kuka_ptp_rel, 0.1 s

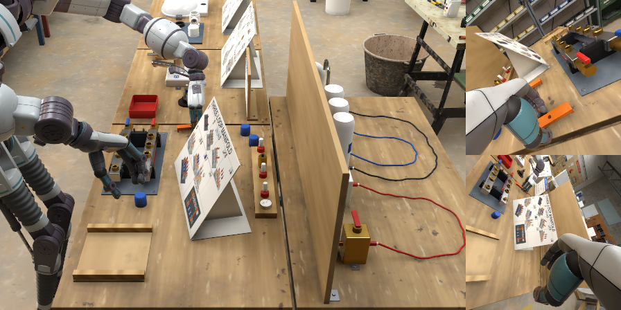R joints 65 110 -64 119 109 -33 -63, 488 -589 335, 37 -30 -88, 58 82 -4, 52, tips 21 22 153, 30 94 155, 6 94 155. L joints 67 55 -78 93 100 -49 -58, 621 219 29, 1 0 -100, -15 99 0, 38, tips 21 -29 153, 30 -87 155, 6 -87 155. Torso joints 544. Base. Camera 732 -1712 1185, 2 83 -56, 100 -2 1

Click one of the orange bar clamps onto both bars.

R: PTP_REL {A1 -0.08, A2 -0.08, A3 -0.06, A4 -0.06, A5 -0.06, A6 0.01, A7 0.01}
L: PTP_REL {A1 0.55, A2 -0.02, A3 -0.99, A4 -0.14, A5 0.45, A6 0.46, A7 -0.17}
L: GRIP(37.7)
